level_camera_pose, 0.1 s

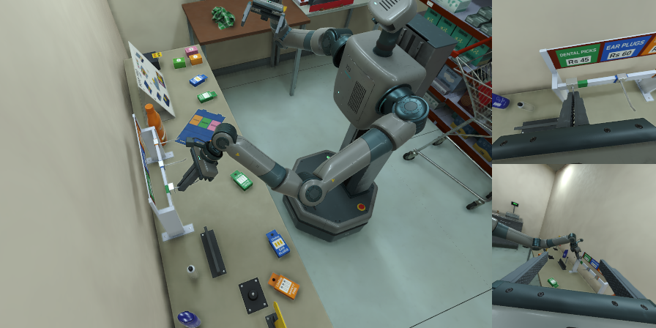R 53 619 1106, -25 7 -97, -95 -22 23, 128. L -227 863 517, -62 75 -23, -34 0 94, 3. Base. Camera 1093, 0 81 58, 100 0 0
R513655526475507403405478523128 L443716379438575477466500594003 B500500500

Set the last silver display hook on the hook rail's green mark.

R513655526475507403405478522128 L437717384438575477466500594000
